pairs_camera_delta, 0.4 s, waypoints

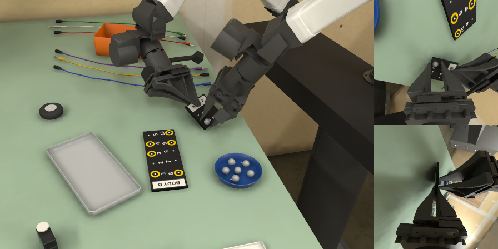R 22 -50 943, 45 85 -28, 43 -48 -77, 5. L 49 -11 906, -43 48 77, -83 -54 -13, 26. Camera 563, 3 -80 -60

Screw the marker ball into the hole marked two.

R: position x=+0 y=+0 z=+0 grip=-5 | L: position x=+3 y=-2 z=+4 rotation rx=+19.4 ry=-21.6 rz=-34.8 grip=-1
